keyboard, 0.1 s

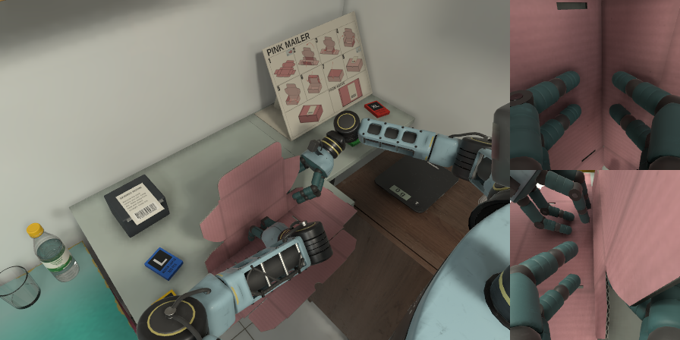R 90 708 601, -66 49 -57, -66 -2 75, 31, tips 19 -23 131, 19 24 131, -19 22 131, -19 -23 131. L 12 760 483, -41 77 50, -48 -64 59, 29, tips 19 23 131, 19 -22 131, -19 -22 131, -19 23 131. Base. Camera 1639, -1 72 69, 100 1 0

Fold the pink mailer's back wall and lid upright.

R> a3 f11 s7 i1 x13 L> z13
